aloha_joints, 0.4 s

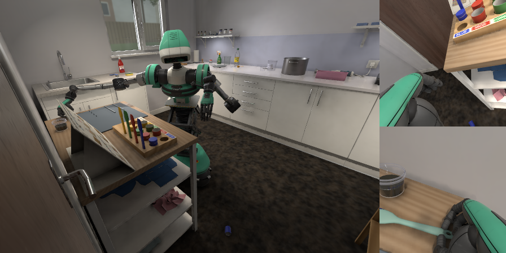R joints 41 75 -9 43 95 -60 -9, 498 -727 860, 23 33 -91, 83 -55 1, 3, tips 18 33 106, 18 58 108, 7 45 63, -10 42 56, -22 42 51. L joints 22 47 9 143 48 -106 33, 420 267 921, 0 0 -100, -100 0 0, 96, tips 15 12 123, 21 -106 124, 4 -106 125, -13 -107 122, -28 -104 102. Torso joints 169. Base. Camera 1386 421 1347, -86 -22 -46, -24 97 -3
[0.387, 0.815, 0.162, 2.504, 0.836, -1.853, 0.572, 1.00, 0.015, 0.012, 0.123, 0.021, -0.106, 0.124, 0.004, -0.106, 0.125, -0.013, -0.107, 0.122, -0.028, -0.104, 0.102, 0.720, 1.307, -0.153, 0.747, 1.657, -1.047, -0.149, 0.03, 0.018, 0.033, 0.106, 0.018, 0.058, 0.108, 0.007, 0.045, 0.063, -0.010, 0.042, 0.056, -0.022, 0.042, 0.051, 0.169, 0.000, 0.000, 0.000]

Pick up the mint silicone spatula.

[0.386, 0.815, 0.162, 2.503, 0.835, -1.852, 0.572, 1.00, 0.015, 0.012, 0.123, 0.021, -0.106, 0.124, 0.004, -0.106, 0.125, -0.013, -0.107, 0.122, -0.028, -0.104, 0.102, 0.787, 1.333, -0.165, 0.762, 1.622, -1.102, -0.113, 0.00, 0.018, 0.037, 0.104, 0.019, 0.055, 0.106, 0.007, 0.044, 0.063, -0.010, 0.043, 0.056, -0.022, 0.042, 0.052, 0.169, 0.000, 0.000, 0.000]
